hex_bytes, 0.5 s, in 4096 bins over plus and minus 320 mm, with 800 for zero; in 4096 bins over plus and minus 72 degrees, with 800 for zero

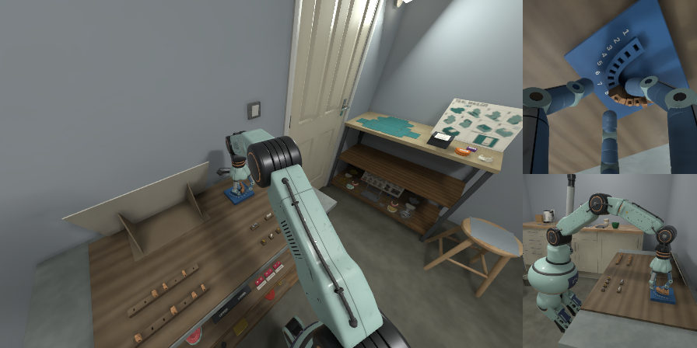R -96 588 627, 2 100 -3, 41 2 91, 40, tips 0 -28 146, 24 14 146, -24 14 146. Base. Camera 650, 0 61 79, 100 0 0

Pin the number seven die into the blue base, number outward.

77A6B67687FF8027F9B83800800800800800800800800800800800800
